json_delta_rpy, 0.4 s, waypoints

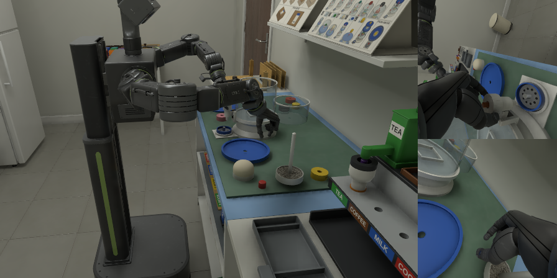R 502 -257 130, 0 0 -100, 95 32 0, 9, tips 13 24 105, 13 55 105, 6 36 62, -8 34 55, -18 34 49. L 416 29 142, 45 -7 -89, 25 97 4, 19, tips 12 -19 104, 12 -62 105, 6 -38 52, -8 -36 47, -18 -35 43. Base. Camera 173 -1239 603, 12 89 -43, 99 -13 -1

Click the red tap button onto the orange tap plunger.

{"right": {"position": {"x": 0.1, "y": 0.4, "z": 0.1}, "rotation": {"roll": -0.2, "pitch": -0.1, "yaw": 0.0}, "grip": 0.12, "thumb": {"thumb_x": 0.0, "thumb_y": -0.6, "thumb_z": 0.0}, "index": {"index_x": -0.1, "index_y": -0.2, "index_z": -0.1}, "middle": {"middle_x": -0.1, "middle_y": 0.2, "middle_z": -0.8}, "ring": {"ring_x": 0.0, "ring_y": 0.0, "ring_z": -0.1}, "little": {"little_x": 0.2, "little_y": 0.0, "little_z": 0.1}}, "left": {"position": {"x": 2.0, "y": -1.1, "z": 1.4}, "rotation": {"roll": -1.8, "pitch": -0.5, "yaw": -37.2}, "thumb": {"thumb_x": -0.4, "thumb_y": 1.4, "thumb_z": 0.0}, "index": {"index_x": 0.0, "index_y": -1.1, "index_z": 0.1}, "middle": {"middle_x": 0.0, "middle_y": 1.4, "middle_z": 1.2}, "ring": {"ring_x": -0.2, "ring_y": 0.2, "ring_z": -0.1}, "little": {"little_x": 0.3, "little_y": 0.0, "little_z": -0.1}}, "base": {"forward": -0.6, "left": -0.2, "turn_left": 0.0}}
